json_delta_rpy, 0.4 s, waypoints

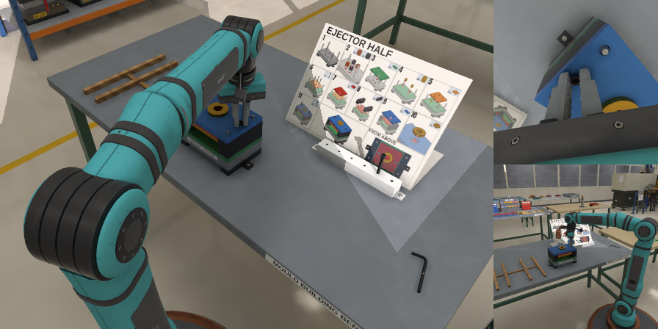R 448 326 142, -1 0 -100, -95 31 1, 12. Base. Camera 25 -404 793, 38 62 -69, 86 -51 1

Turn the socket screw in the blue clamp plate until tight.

{"arm": {"position": {"x": 0.4, "y": 0.1, "z": 0.7}, "rotation": {"roll": -0.1, "pitch": -0.7, "yaw": -60.7}, "grip": 0.00}, "base": {"forward": 0.1, "left": 0.1, "turn_left": 0.0}}
